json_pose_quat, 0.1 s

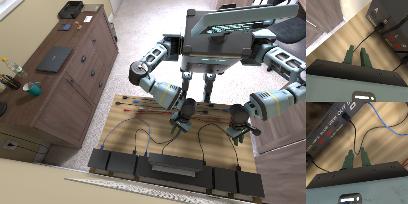R 577 -169 106, 43 -26 -87, -53 -85 -1, 22. L 575 178 102, 40 30 -87, 60 -80 0, 22. Base. Camera 842 -183 932, -48 -15 -86, -16 98 -8
{"right": {"position": [0.577, -0.169, 0.106], "rotation": [0.068, 0.928, -0.269, 0.249], "gripper": 0.022}, "left": {"position": [0.575, 0.178, 0.102], "rotation": [0.082, -0.916, -0.308, -0.243], "gripper": 0.022}, "base": [0.000, 0.000, 0.000]}

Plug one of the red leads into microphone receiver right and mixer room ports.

{"right": {"position": [0.552, -0.212, 0.102], "rotation": [0.091, 0.906, -0.336, 0.240]}, "left": {"position": [0.551, 0.176, 0.099], "rotation": [0.102, -0.890, -0.378, -0.235]}}
